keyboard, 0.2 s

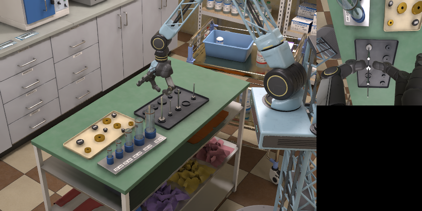R 12 1123 1906, 0 100 0, -76 0 66, 16, tips 0 -21 158, 30 125 157, 0 18 161, -30 125 157. Camera 1300, 0 53 85, 100 0 0

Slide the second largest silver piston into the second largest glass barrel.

> f8
